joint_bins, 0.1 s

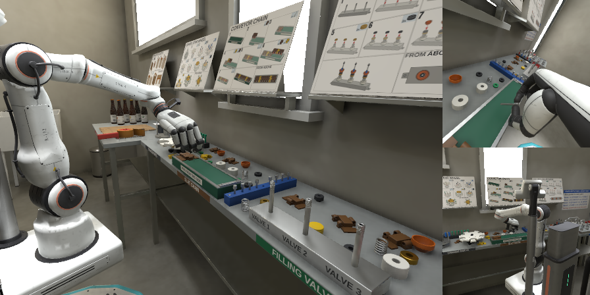R joints -11 -12 119 -79 95 92, 490 -111 105, 20 -20 -96, -6 -98 19, 0, tips 25 52 154, 27 79 156, 9 64 89, -14 61 79, -31 59 72. Torso joints 267. Base. Camera -106 -788 364, 72 64 -25, 67 -75 1

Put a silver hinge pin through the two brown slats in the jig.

111 125 135 126 132 160 1 128 128 128 128 128 128 128 128 128 128 128 128 128 128 128 128 128 128 128
